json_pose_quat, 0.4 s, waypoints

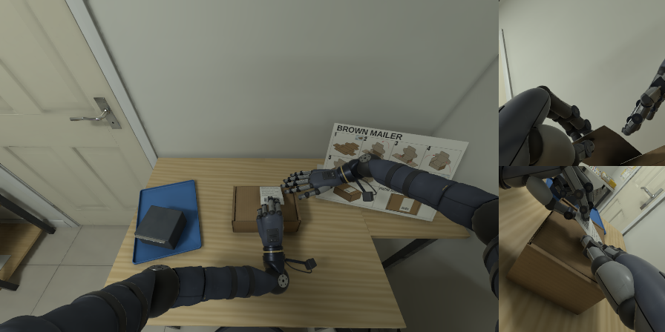R 550 -216 83, 1 23 -97, 8 97 23, 29, tips 56 104 75, 26 141 100, 4 154 102, -18 145 98, -40 123 85. L 500 -77 128, 97 2 -25, -25 -8 -97, 0, tips 15 -41 123, 24 -52 125, 6 -53 124, -10 -43 56, -22 -42 51. Base. Head 0 48. Camera 130 0 717, 67 0 -74, 0 -100 0
{"right": {"position": [0.550, -0.216, 0.083], "rotation": [0.003, 0.039, 0.992, 0.117], "gripper": 0.029, "thumb": [0.056, 0.104, 0.075], "index": [0.026, 0.141, 0.100], "middle": [0.004, 0.154, 0.102], "ring": [-0.018, 0.145, 0.098], "little": [-0.040, 0.123, 0.085]}, "left": {"position": [0.500, -0.077, 0.128], "rotation": [0.420, -0.585, 0.531, -0.447], "gripper": 0.000, "thumb": [0.015, -0.041, 0.123], "index": [0.024, -0.052, 0.125], "middle": [0.006, -0.053, 0.124], "ring": [-0.010, -0.043, 0.056], "little": [-0.022, -0.042, 0.051]}, "base": [0.000, 0.000, 0.000], "head": [-0.002, 0.836]}

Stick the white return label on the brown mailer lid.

{"right": {"position": [0.562, -0.173, 0.055], "rotation": [0.002, 0.016, 0.994, 0.104], "index": [0.026, 0.144, 0.096]}, "left": {"position": [0.499, -0.078, 0.128], "thumb": [0.016, -0.050, 0.120], "index": [0.022, -0.046, 0.123], "middle": [0.006, -0.049, 0.121], "ring": [-0.010, -0.042, 0.056]}, "head": [-0.004, 0.838]}
